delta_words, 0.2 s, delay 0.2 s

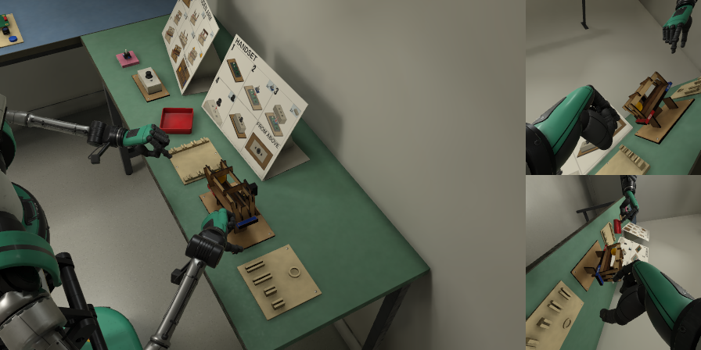R -39 1059 726, 56 77 31, -48 0 88, 41, tips 15 8 124, 15 85 126, 6 43 74, -10 40 66, -21 39 60. L -243 1123 1059, 80 59 -14, -58 81 9, 0, tips 21 -44 80, 18 -48 124, 6 -43 75, -10 -40 66, -22 -39 60. Base. Camera 1266, 3 75 66, 100 -4 0

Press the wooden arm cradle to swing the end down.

R right 0t500500500i500500500m500500500r500500500l500500500 L left 1 up 2 away 1 tipaway 0t500500500i500500500m500500500r500501500l501500500 B500500500
